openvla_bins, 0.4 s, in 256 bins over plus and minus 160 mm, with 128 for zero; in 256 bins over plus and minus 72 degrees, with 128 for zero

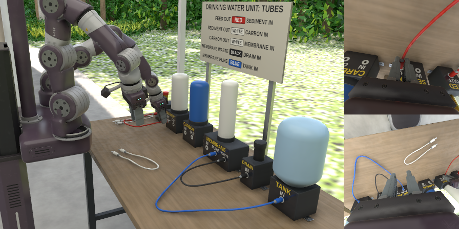R -120 16 1145, 8 82 57, -48 -47 74, 28. L -44 28 1657, 25 87 43, -45 -29 84, 14. Base. Camera 636, 2 -95 -32

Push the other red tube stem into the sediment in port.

128 128 128 128 128 128 76 120 129 153 129 128 128 1 128 128 128
